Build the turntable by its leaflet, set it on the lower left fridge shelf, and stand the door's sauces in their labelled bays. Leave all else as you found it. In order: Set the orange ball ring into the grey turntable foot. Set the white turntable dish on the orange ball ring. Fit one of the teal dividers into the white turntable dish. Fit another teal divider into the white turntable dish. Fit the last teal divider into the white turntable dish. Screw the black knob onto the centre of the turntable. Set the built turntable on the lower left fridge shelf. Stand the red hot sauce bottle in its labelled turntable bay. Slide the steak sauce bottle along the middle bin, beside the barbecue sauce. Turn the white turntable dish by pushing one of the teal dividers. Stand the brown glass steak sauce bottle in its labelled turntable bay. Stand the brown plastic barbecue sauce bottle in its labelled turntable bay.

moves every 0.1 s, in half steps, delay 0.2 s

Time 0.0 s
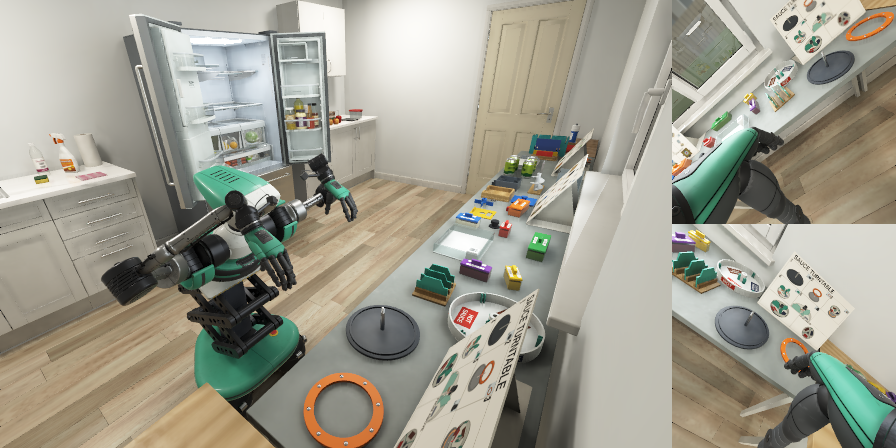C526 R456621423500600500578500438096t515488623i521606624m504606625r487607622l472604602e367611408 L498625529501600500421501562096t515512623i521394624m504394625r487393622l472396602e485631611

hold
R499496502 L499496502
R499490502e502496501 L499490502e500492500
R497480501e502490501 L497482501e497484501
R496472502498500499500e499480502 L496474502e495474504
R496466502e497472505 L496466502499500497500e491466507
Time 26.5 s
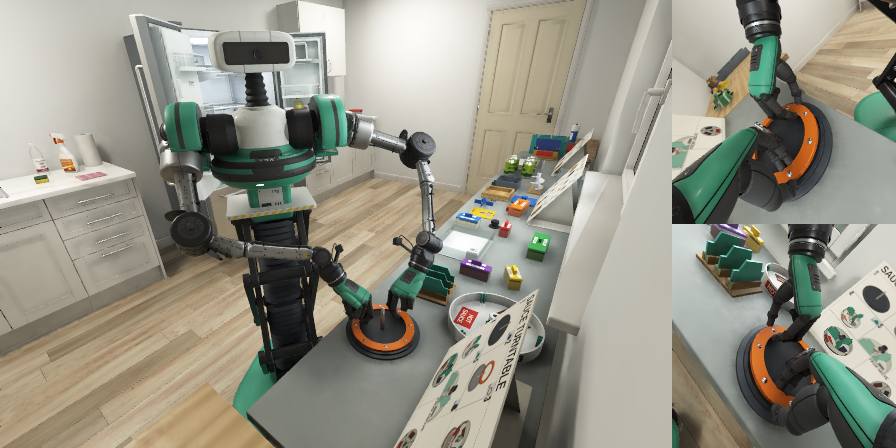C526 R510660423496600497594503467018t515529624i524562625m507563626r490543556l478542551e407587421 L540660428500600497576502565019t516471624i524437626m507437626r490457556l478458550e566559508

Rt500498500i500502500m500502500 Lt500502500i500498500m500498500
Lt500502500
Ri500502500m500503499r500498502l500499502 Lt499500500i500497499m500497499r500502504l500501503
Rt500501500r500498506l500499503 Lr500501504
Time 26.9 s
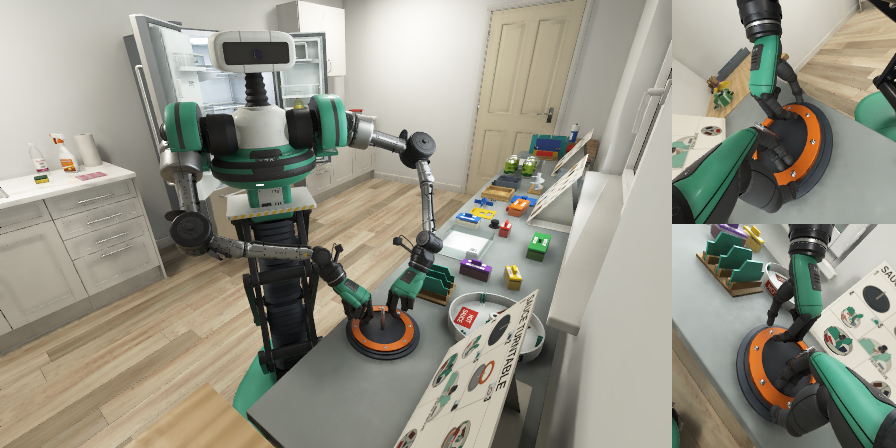C526 R510660423496600497594503467023t515527624i524565625m506565626r490543556l478542551e407587421 L540660428500600497576502566023t516473624i524435626m507435626r490457556l478458550e566559508

Rm500501500r500500505l501497504 Lm499499500r500502507l501502506
R499498502t500501500r500500503l501499505 L499498502i499500500l500501503
R498498508t500499500r500500502 L498498508r500499503
R497500512t500499500i499501500r500500502l500500503 L496498514r500500502l500500502
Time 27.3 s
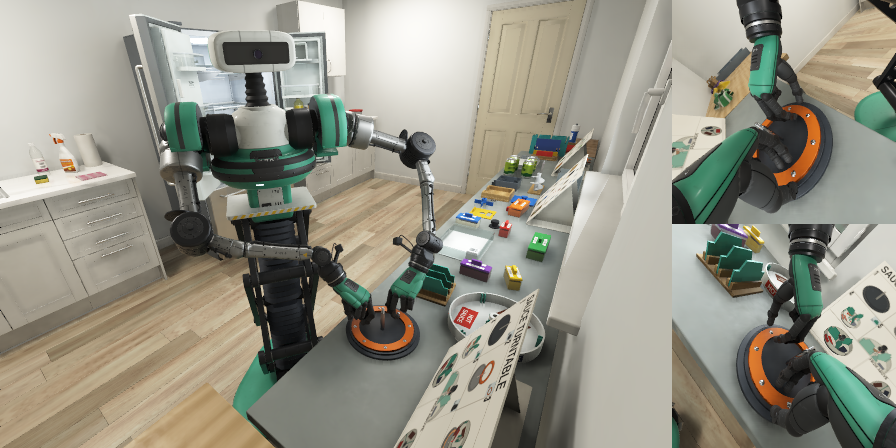C526 R510660423496600497594503467024t515527624i524566625m507567625r490541561l479539555e407587421 L540660428499600497576502565025t515473624i524433625m507433625r490459562l479460556e566559508

R493500508r500500502 L494500506r500500502
R491500495r500500502 L492500493
R495500485r500500502l500500501 L495500485r500501501l501500502
R501498482 L500498484
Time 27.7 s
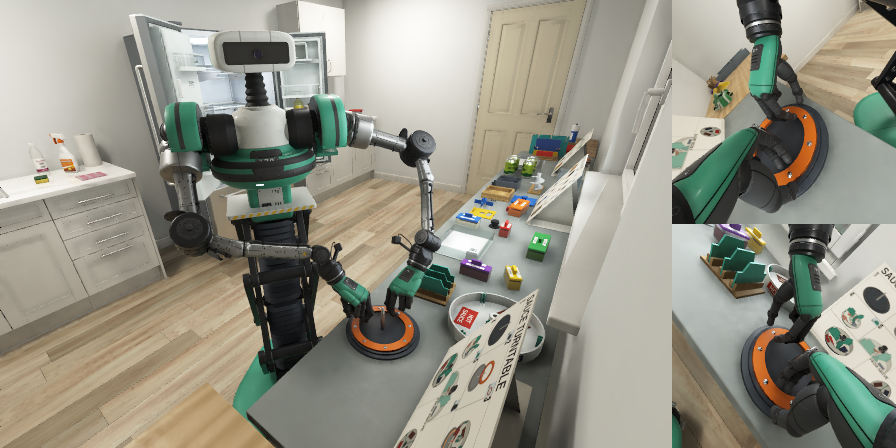C526 R509660424496600497594503467025t515527624i523567625m507567625r490541564l478539559e406587422 L539660429499600497575502566025t515473624i523433625m506433626r490459565l478460558e566558509

R508498486r500499501 L508498486
R513498494 L512500491
R513500501 L513500501l500501500
R511500509 L510500511
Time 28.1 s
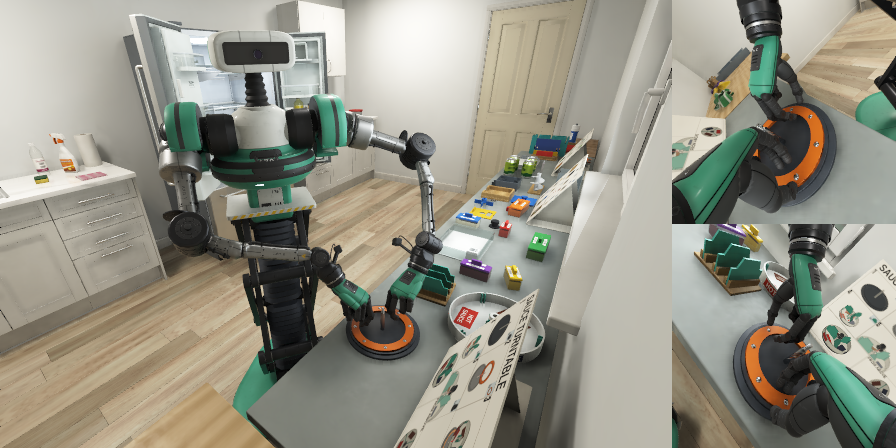C526 R509660421496600497594503467025t515527624i523567625m507567625r490540566l478539560e406587421 L540660426500600497576502566025t515473624i523433625m506433626r490460566l479460559e566560508

R505500515 L504500516
R497500517 L498498515
R492500509 L493498508
R490498501 L490500501
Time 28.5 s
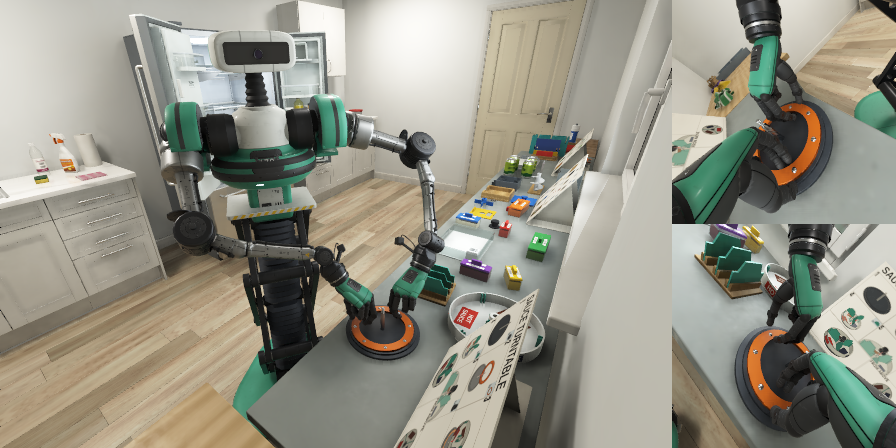C526 R511660423496600497594503467025t515527624i523567625m507567625r490540566l478539560e409587422 L541660428499600497575502566025t515473624i523433625m506433626r490460566l479461559e566559509

R492498493 L493500496
R498500492 L497500493
L500500496
hold
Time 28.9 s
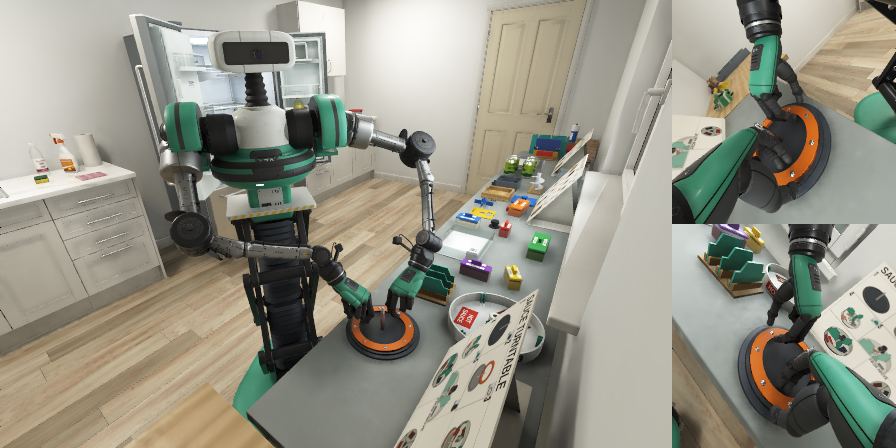C526 R510660423496600497594503467025t515527624i523567625m507567625r490540566l478539560e407587422 L540659428499600497575502566025t515473624i523433625m506433626r490460566l479461559e566559509

hold
hold
Rt500498500i500502500m500502500 Lt500506500i500494500m500494499
Lm500493499
Rm500502500 Lt500505500m500495500
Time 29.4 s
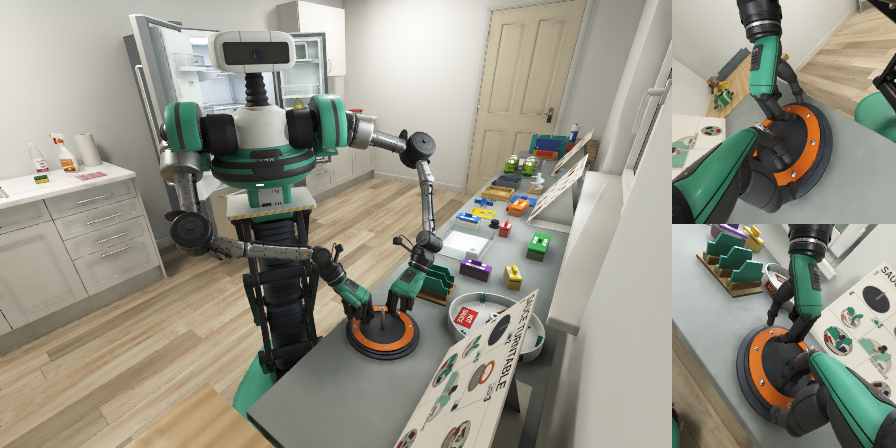C526 R510660423496600497594503467025t515527624i523567625m507567625r490540566l478539560e407587422 L540660428499600497575502566025t515473624i523433625m506433626r490460566l479461559e566559509

hold
R500486500 L500486500
R498464499e496486484 L500462500
R492446498500502500500e487480478 L508442498500494500500
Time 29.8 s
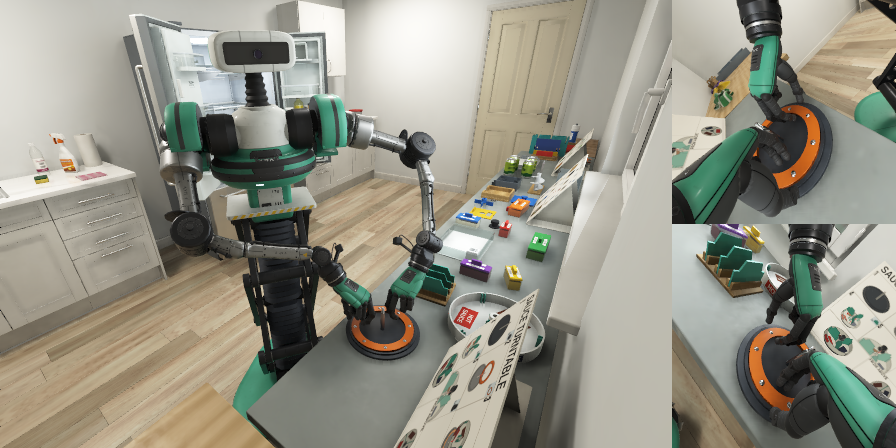C526 R510660423496600497594503467029t515525624i523569625m507569626r490540566l478539560e407587422 L540660428499600497576502566037t515479624i523427625m506427625r490460566l479461559e566559509

R478440494498504499500e474482477 L520434498500484500500
R459436490498508499500e456484476 L534436494500474500500
R437436481498514499500e435486476 L543444491500466500500
R418444474498520499500e417486479 L547458488500462500500
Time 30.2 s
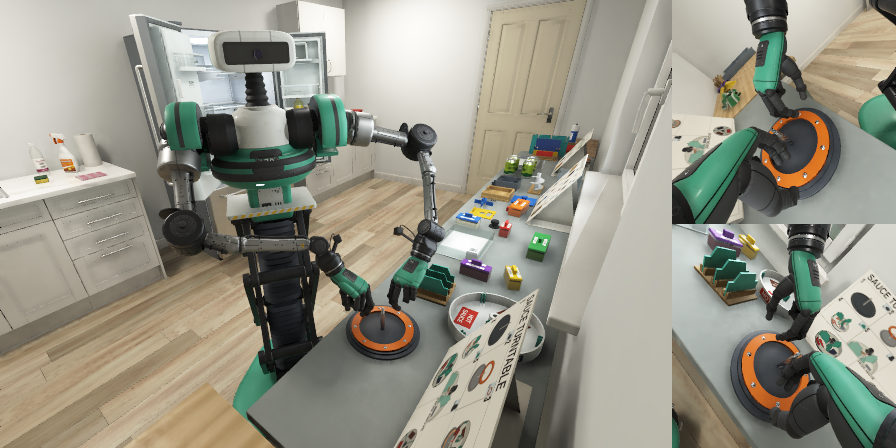C526 R508650422497600497594502465029t515525624i523569625m507569626r490540566l478539560e404584418 L542649428500600497572502570037t515479624i523427625m506427625r490460566l479461559e568551512

R403462468497522498500 L548474489500460500500
R395478465498524496500 L549486487500460500500
R392488466499524497500 L549494487500460500500
R394494467498524499500e400482512 L549496487500460500500
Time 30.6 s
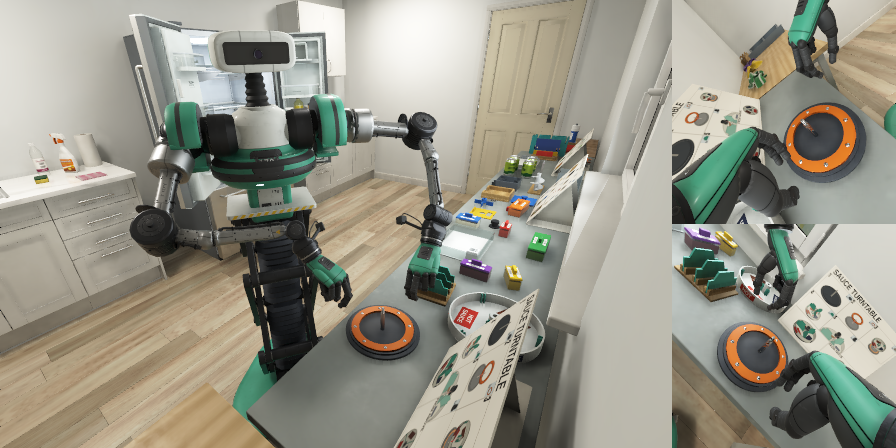C526 R491639417498600495588499453029t515525624i523569625m507569626r490540566l478539560e387581414 L552640426500600497551502586037t515479624i523427625m506427625r490460566l479461559e568544516

R395496465497524498500e404476517 L551498489500460500500
R392498466497524498500e403472526 L551500489500460500500
R392498466497524498500e404468532 L548500489500460500500
R394498467498524496500e411462536 L548498489500460500500
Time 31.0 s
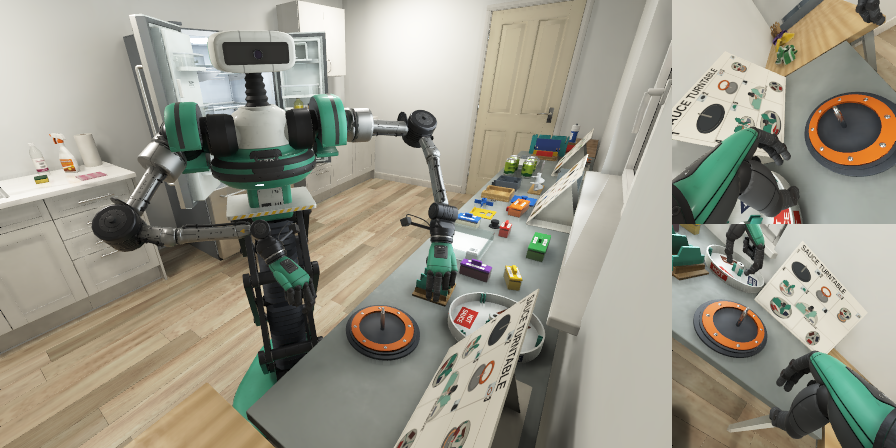C526 R469636410500600493579496438029t515525624i523569625m507569626r490540566l478539560e365578417 L563639423500600498523502597037t515479624i523427625m506427625r490460566l479461559e568543516

R395498465498524496500e416456539 L551500489500460500500
R395496465497524498500 L552500487500460500500
R394496467497524498500 L551500489500460500500
R394498467498524496500 L551500489500460500500
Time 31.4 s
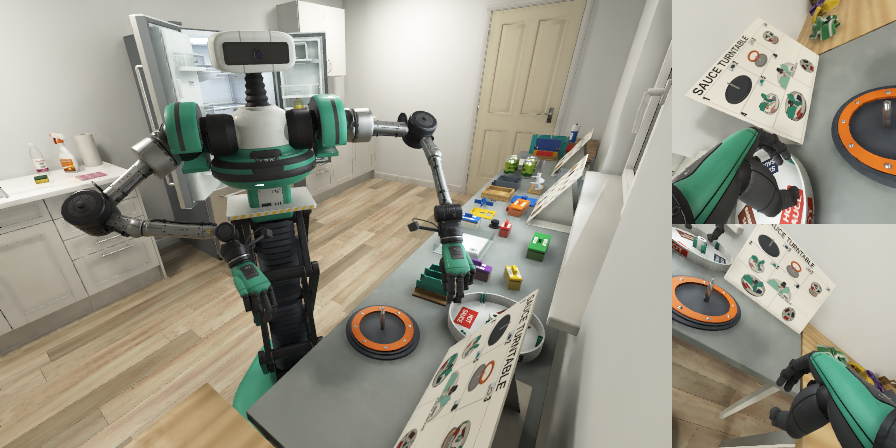C526 R446636403502600491566492425029t515525624i523569625m507569626r490540566l478539560e345570424 L573639420500600498494502600037t515479624i523427625m506427625r490460566l479461559e568544516

R395498465498524496500 L551498489500460500500
R395496465497524498500 L551498489500460500500
R394496467497524498500 L551500489500460500500
R394498467498524496500 L551500489500460500500
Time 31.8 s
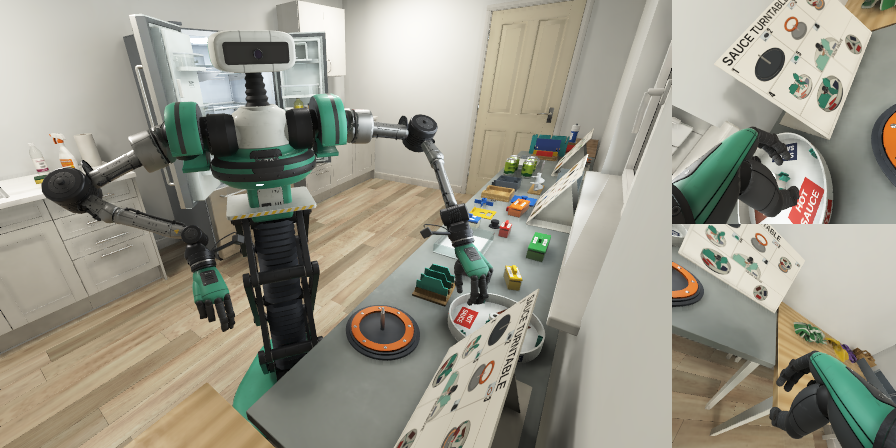C526 R423635396502599489552489415029t515525624i523569625m507569626r490540566l478539560e331558435 L584639417500600499465501594037t515479624i523427625m506427625r490460566l479461559e568547514

R395498465498524496500 L549502487500460500500
R397496466498524496500 L548504489501462498500
R395496465497526498500 L546506490501464498500
R397496466497524498500 L537506492500470500500
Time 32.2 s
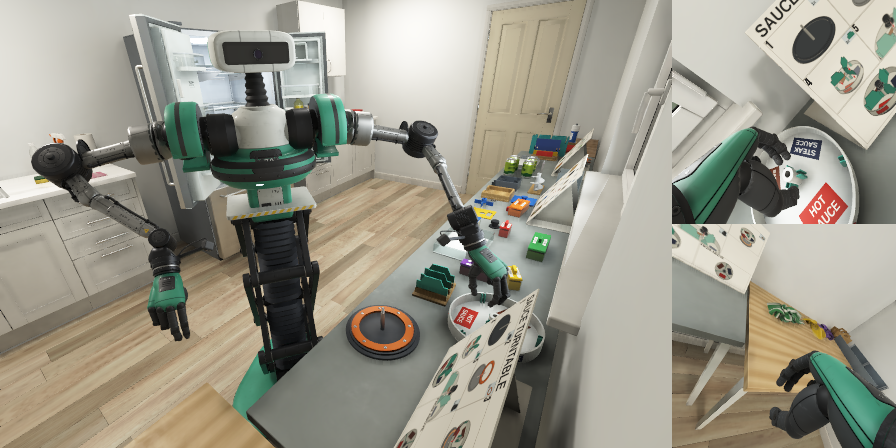C526 R401634388503599486535486408029t515525624i523569625m507569626r490540566l478539560e323545444 L595640415500600499440500580037t515479624i523427625m506427625r490460566l479461559e568551510

R402496469498522496500 L526504495500478500500
R419498475499518497500 L515502498500488500500
R441498481498514499500
R463498487498510499500 L503500499501498498500
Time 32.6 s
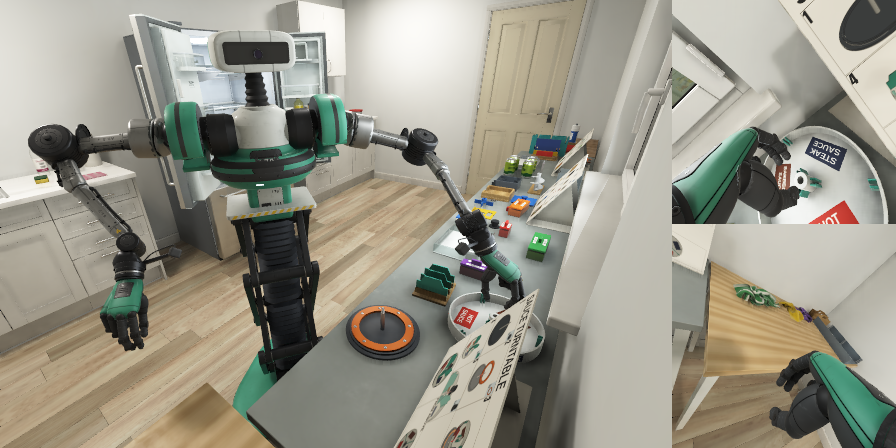C526 R379634381503599484518483403029t515525624i523569625m507569626r490540566l478539560e320535451 L603641413500600500423500564037t515479624i523427625m506427625r490460566l479461559e567556505

R484498495
L500500500500500500500
L500500500
hold
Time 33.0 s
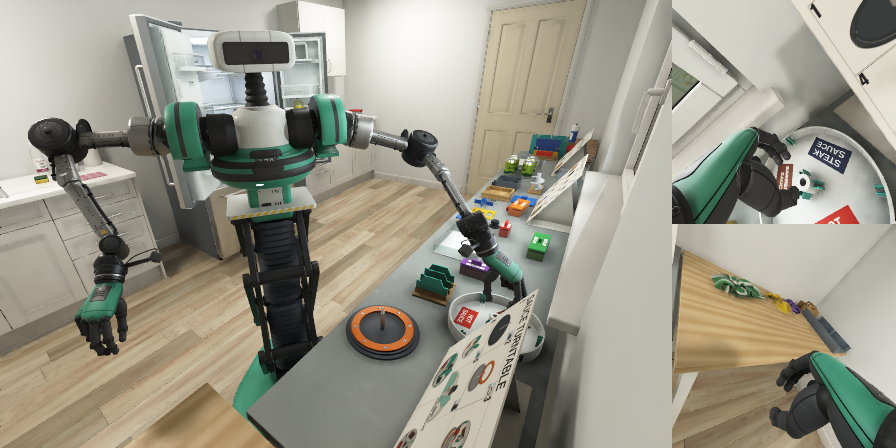C526 R370633378503598483511483402029t515525624i523569625m507569626r490540566l478539560e320532452 L604641413500600500422500562037t515479624i523427625m506427625r490460566l479461559e567557505

R500500500
L500502500
L499516502
L497532505
L497550505
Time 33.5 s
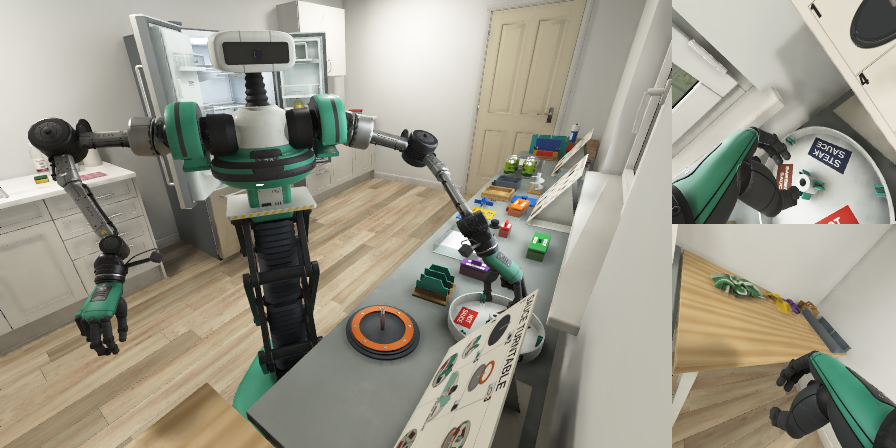C526 R370633378502598483511483402029t515525624i523569625m507569626r490540566l478539560e320532452 L604641412500600500422500563037t515479624i523427625m506427625r490460566l479461559e567557505

L498560503e491524483
L500552504
L502532501
L499516502
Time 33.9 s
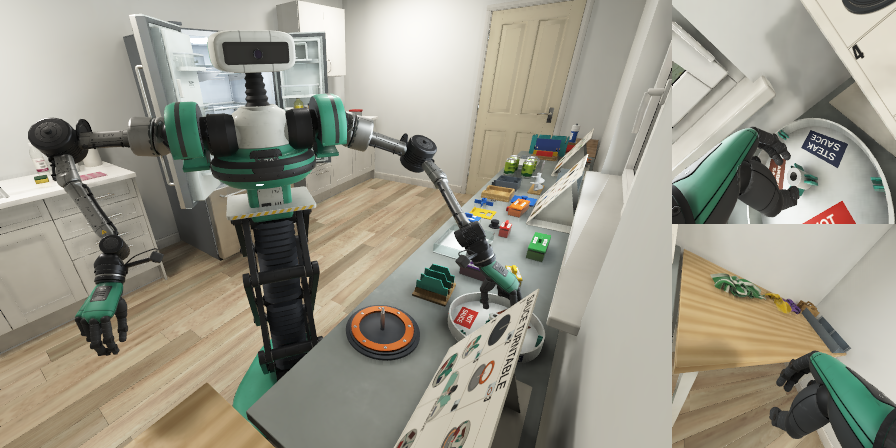C526 R370633378502598483511483402029t515525624i523569625m507569626r490540566l478539560e320532452 L604651413500600500422500563037t515479624i523427625m506427625r490460566l479461559e565561502

hold
hold
Lt500495500i500504500m500505500
hold
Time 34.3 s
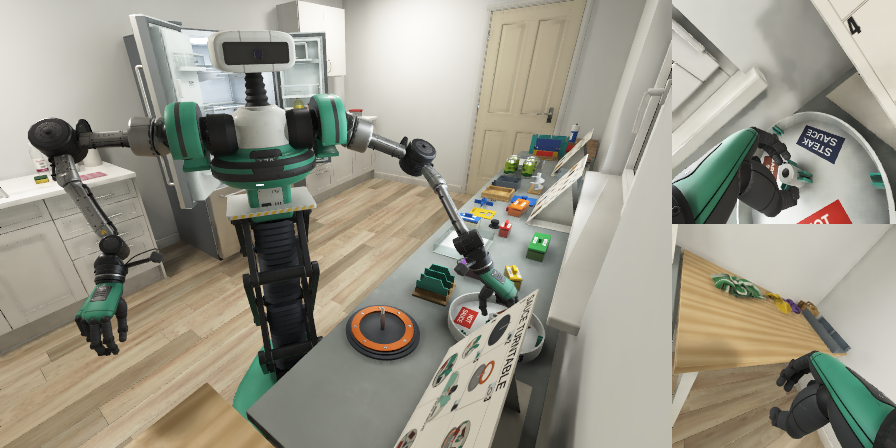C526 R370633378502598483511483402029t515525624i523569625m507569626r490540566l478539560e320532452 L604655413500600500422500563037t515479624i523427625m506427625r490460566l479461559e565563501

Lt500495500i500504500m500505500
Lt500496500i500504500m500505500
L500500500t500496500
Lt500496500i500504500m500505500
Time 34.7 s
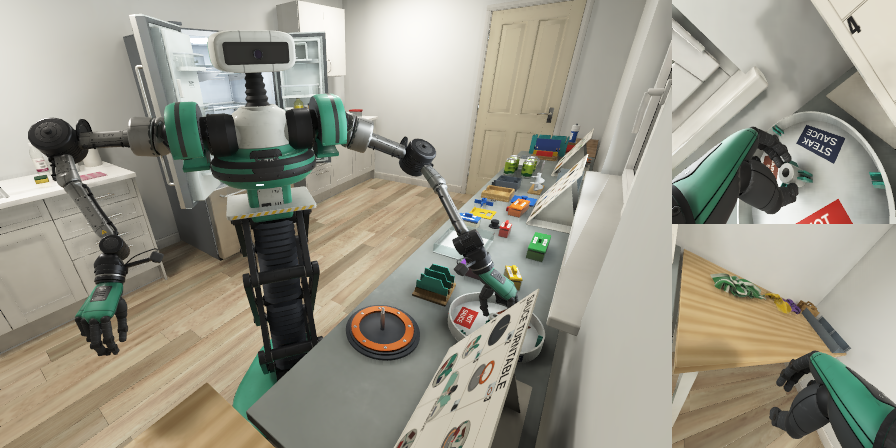C526 R370633378502598483511483402029t515525624i523569625m507569626r490540566l478539560e320532452 L604655414500600500422500563028t515475624i523431625m506432625r490460566l479461559e565563501

Lt500501500i500504500m500499500
Li500504500m500499500
Lt500494499i500501500m500503499
Lt501484496i499505498m500508498r500499498l500499498
Lt502480494i499507497m500510497r500500497l501500497
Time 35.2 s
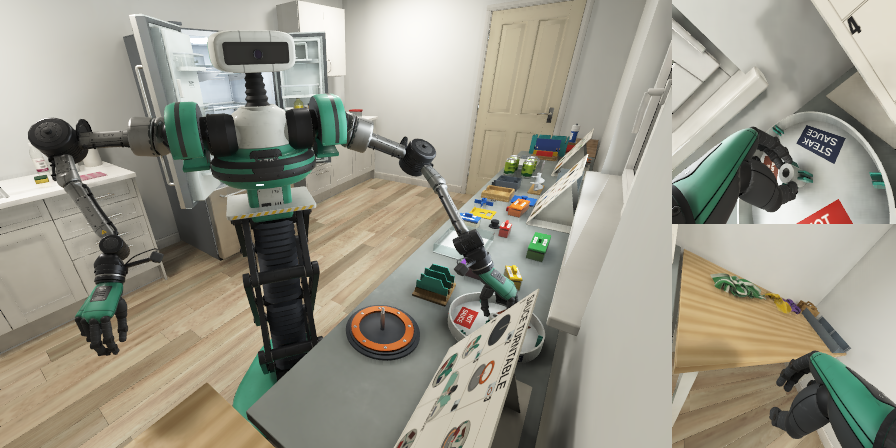C526 R370633378502598483511483402029t515525624i523569625m507569626r490540566l478539560e320532452 L604655413500600500422500563024t515473624i524436625m506434625r490460566l479461559e565563501

Lt502482495i499508498r500500497l501499497
L500490500i499508498r500500497l501499497
L500470500t501483495r500500497
L502448504500502500500t501482494i498509497m499510496r500500497l500500498
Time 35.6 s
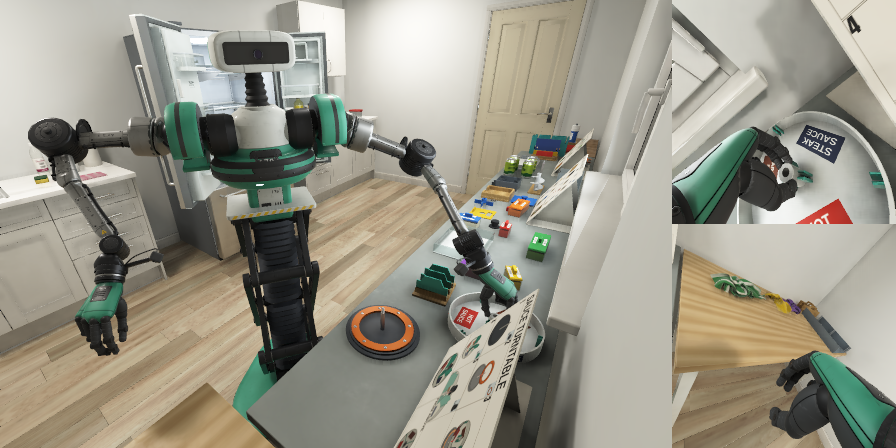C526 R370633378502598483511483402029t515525624i523569625m507569626r490540566l478539560e320532452 L604655414500600500422500563020t516470624i524436625m507435625r490460563l479460556e565563501

L503436511502506501500t501479493i498510497m499512495r500500497l500500498
L496428526504512505500t502477492i498511497m499513495l500500498
L485424537506518506500t502476491i499511496m499513494r500499498l500499498
L465428547504524505500
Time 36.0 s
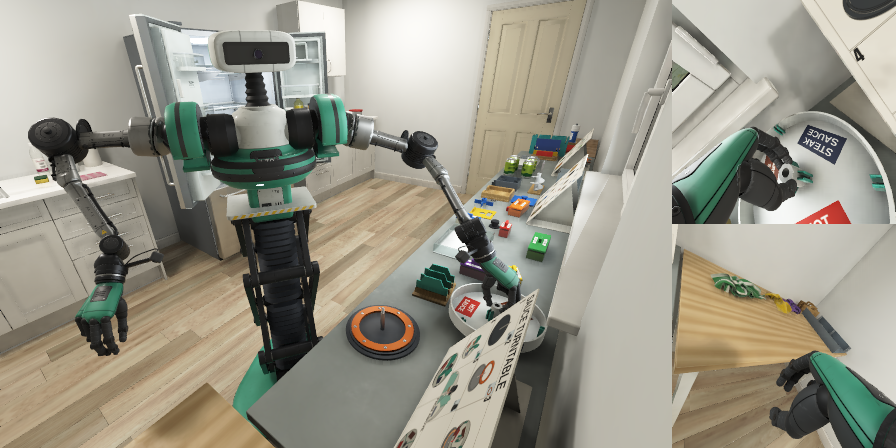C526 R370633378502598483511483402029t515525624i523569625m507569626r490540566l478539560e320532452 L604645416500600501424499565019t515470624i523437625m506435625r490460559l479460553e566558505

L446434552502530504500r499499499l500499499
L431444550501534503500
L425454539501536503500r500499499l500499499
L425468528502538501500
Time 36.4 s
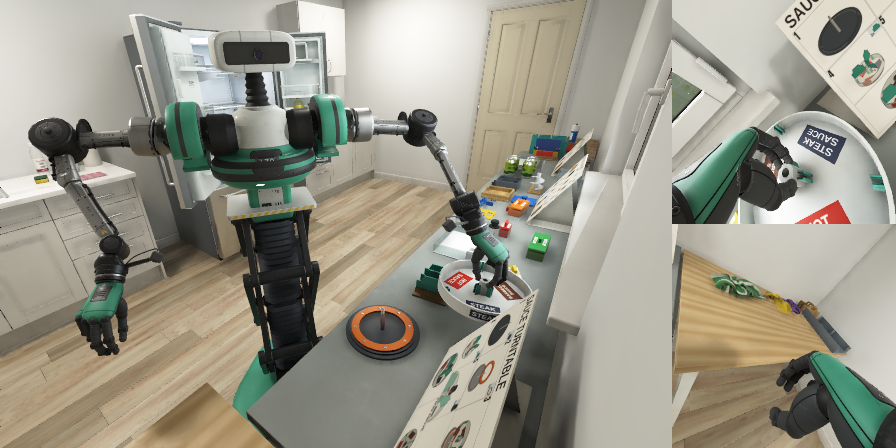C526 R370633378502598483511483402029t515525624i523569625m507569626r490540566l478539560e320532452 L596631426498600504437495578019t515470624i524437625m505436625r490459557l478459552e568542516

L430482516502538501500
R500500500 L433492507501538503500t501476491r499499499
L436496502499538502500
L438498495499538502500
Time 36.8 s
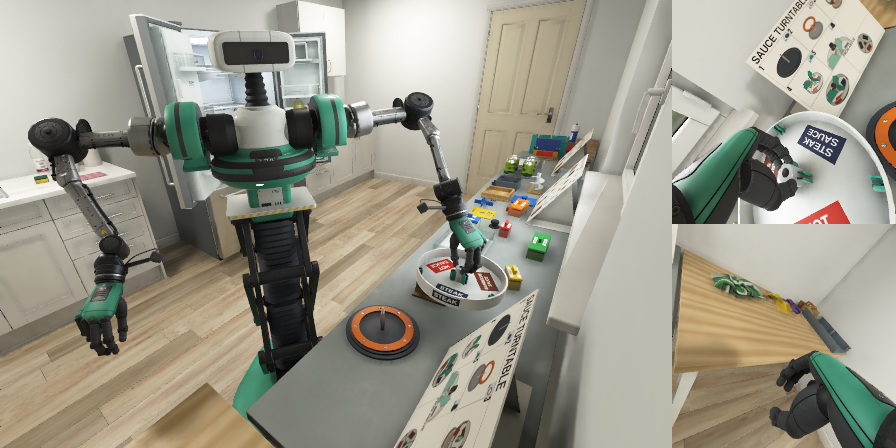C526 R370633378502598483511483402029t515525624i523569625m507569626r490540566l478539560e320532452 L581625432499600505461495592019t515470624i524437625m505436625r490458556l478458551e567530523

L436498490499538502500
L438500479499538502500
L441502470497536501500
L449506460497536501500
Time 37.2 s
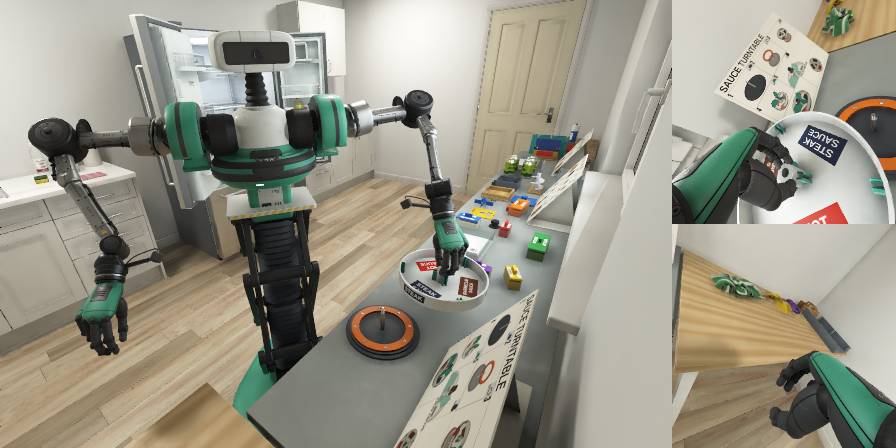C526 R370633379502598483511483402029t515525624i523569625m507569626r490540566l478539560e320532452 L566625430499600504491496600019t514470624i524437625m505435625r489458556l478458551e567529523

L460508453496534500500
L470510457496528500500
L480506467496520500500
L489504479497512501500
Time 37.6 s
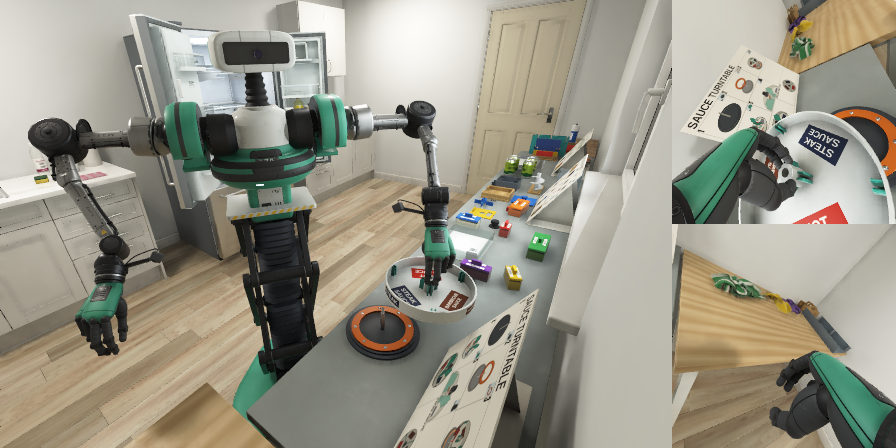C526 R370633378502598483511483402029t515525624i523569625m507569626r490540566l478539560e320532452 L558627421500600502513498599019t514470624i524437625m505435625r489458556l478458551e568536519

L494500490
L499498497
hold
hold
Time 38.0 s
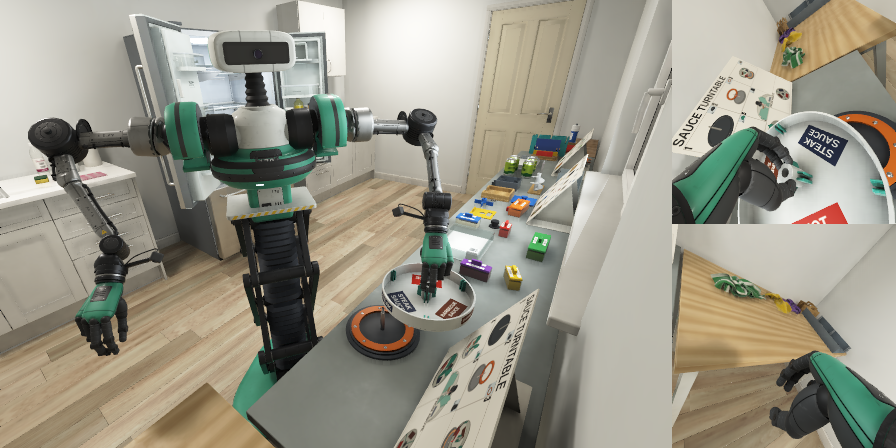C526 R370633378502598483511483402029t515525624i523569625m507569626r490540566l478539560e320532452 L555628417500600500521500598019t514470624i524437625m505435625r489458556l478458551e568541516

L484498500498500499500
L464500497
L441502497
L423504496499500497500
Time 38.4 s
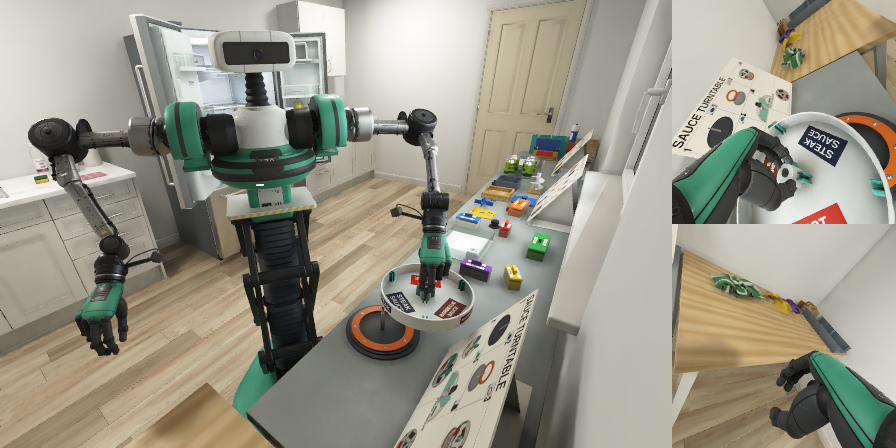C526 R370633378502598483511483402029t515525624i523569625m507569626r490540566l478539560e320532452 L553628417500600500521500598019t514470624i524437625m505435625r489458556l478458551e568542516

L416506496
L414506495499500497500
L421506495499500497500
L432508497497500498500
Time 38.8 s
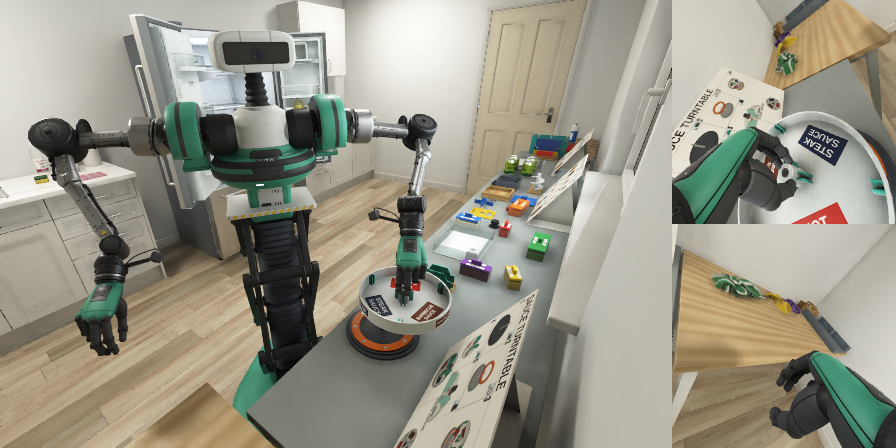C526 R370633378502598483511483402029t515525624i523569625m507569626r490540566l478539560e320532452 L537630416502600499521500598019t514470624i524437625m505435625r489458556l478458551e568546515

L459514499t503476492i498510497m500514494r500499500e497522486
L484520500e497514489
Re497504505 L496520500
L499518502
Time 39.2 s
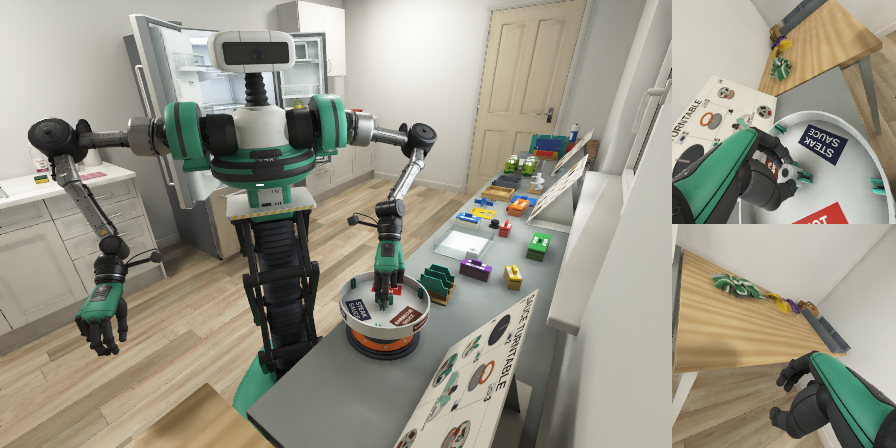C526 R370633378502598483511483402029t515525624i523569625m507569626r490540566l478539560e320532452 L526633416503600498521502598019t514470624i524437625m506436625r490457556l478458551e567553511

L502510501
hold
L500496500
hold
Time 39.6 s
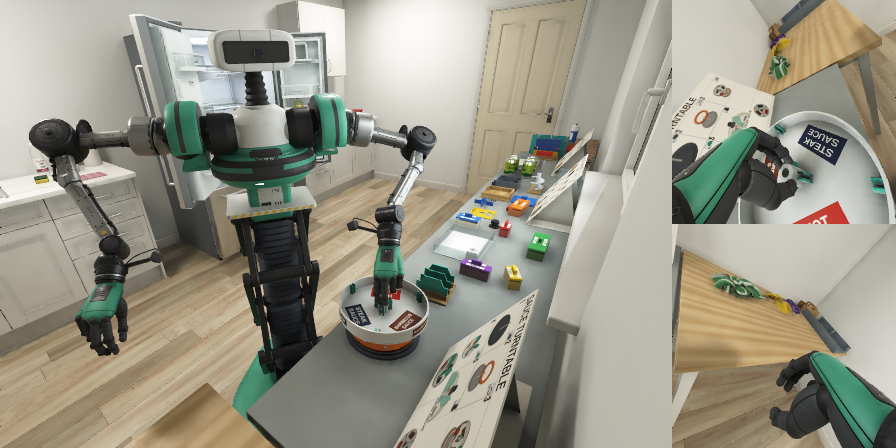C526 R370633379502598483511483402029t515525624i523569625m507569626r490540566l478539560e319533453 L525636416503600498521502598019t515470624i524437625m506436625r490457556l478458551e567555510

hold
hold
L500516500
L500536500
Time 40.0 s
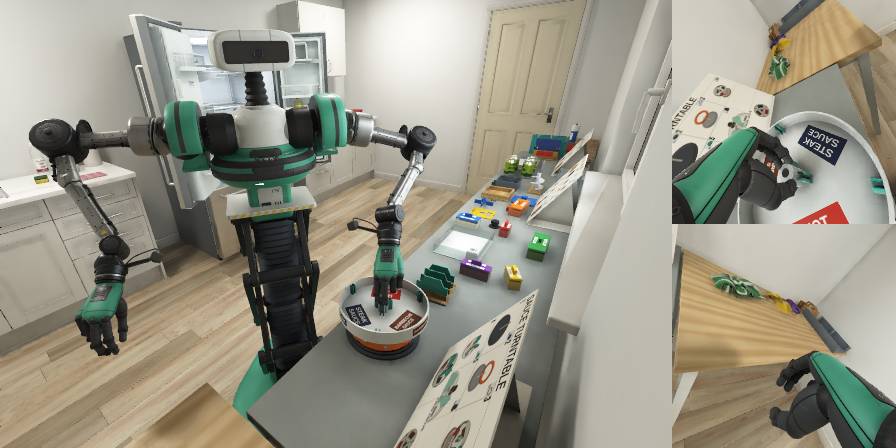C526 R370633378502598483511483402029t515525624i523569625m507569626r490540566l478539560e319533453 L525636416503600498521502598019t515470624i524437625m506436625r490457556l478458551e567554511

L502550501
L502554501
L500546500
L499532502
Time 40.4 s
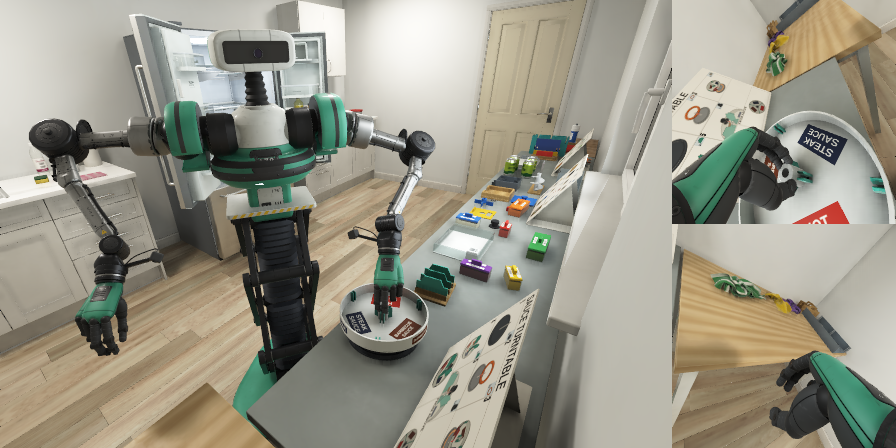C526 R370633378502598483511483402029t515525624i523569625m507569626r490540566l478539560e319533453 L525644416503600498521501598019t515470624i524437625m506436625r490457556l478458551e566558510

L499516502
L502504501501500498500
hold
hold
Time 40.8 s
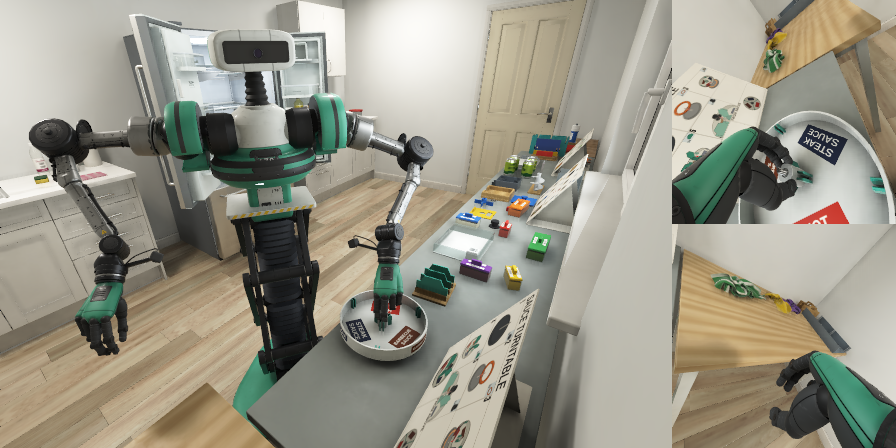C526 R370633379502598483511482402029t515525624i523569625m507569626r490540566l478539560e319533453 L525650416503600497521502598019t515470624i524437625m506436625r490457556l478458551e564563509

L501506503t502482494i499508498m500511496
Lt501494498i499503499m500504498
Lt500501500i500499500m500499500
Lt500501500
L502504501t500501500i500498500m500498500
Lt500502500i500497500m500497501
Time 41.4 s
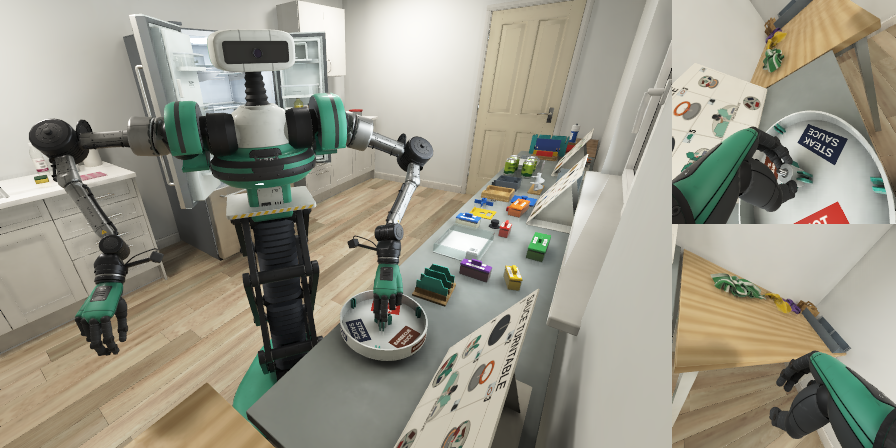C526 R370633379502598483511483402029t515525624i523569625m507569626r490540566l478539560e319533453 L525650416504600498521502598022t515472624i524436625m506435625r490457556l478458551e564563508

L501504503t500506500i500493500m500493501r500501501l500501501
Lt500507500i500490501m500490501r500500503l500500503
Lt500505500i500490501m501489502r500502506l500501504
Lt500501500m501491502r500501503l501502506
Li500499500m501492502r500503504
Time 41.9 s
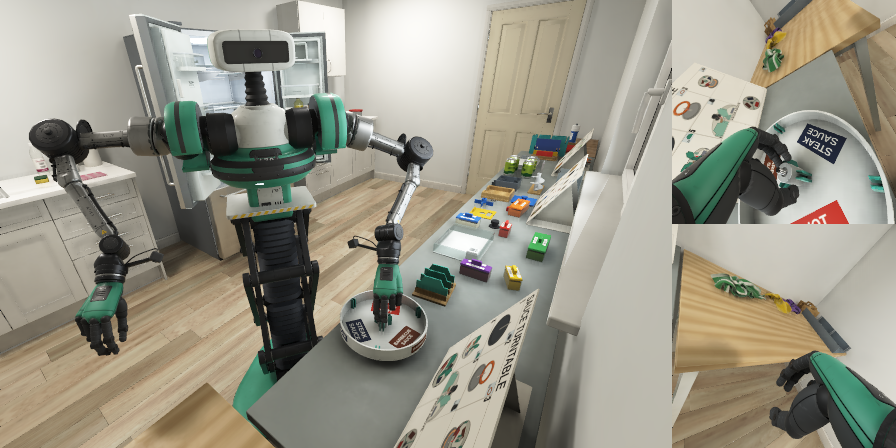C526 R370633379502598483511482402029t515525624i523569625m507569626r490540566l478539560e319533453 L525650416504600498521502598035t515478624i524428625m506430624r490458558l478458553e564563508

Li500503500r500502503l500500502
L500500500i500504500m500493502r500501503l500500502
L500486500
L500470500m500495502r500499502
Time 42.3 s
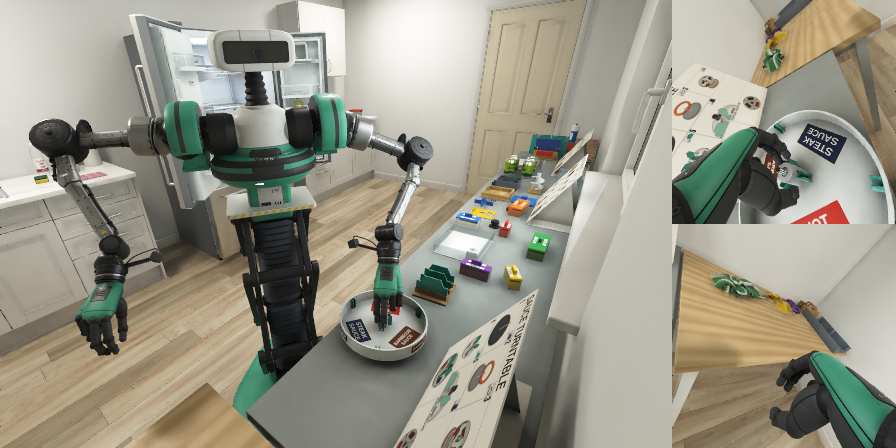C526 R370633379502598483511482402029t515525624i523569625m507569626r490540566l478539560e319533453 L525650416504600497521502598038t515479624i524426626m507426624r490461563l478460558e564563509

L503460502m500504500l501501501
L510458506500502500500m500506499
L526458515502506501500m500506499
L540460526501510503500
